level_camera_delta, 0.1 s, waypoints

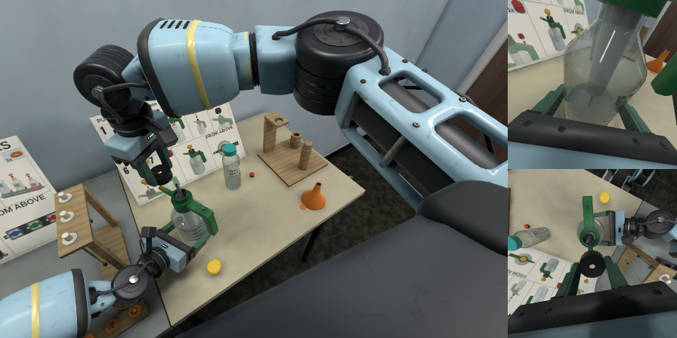R -204 354 317, 1 100 2, -35 2 -94, 44. L -175 579 302, 42 36 83, 90 -1 -45, 91. Base. Head -24 47. Camera 1384, 0 74 68, 100 0 0

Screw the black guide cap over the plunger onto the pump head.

R500500499500501500490 L499500500500500500493 B500501500 E504500
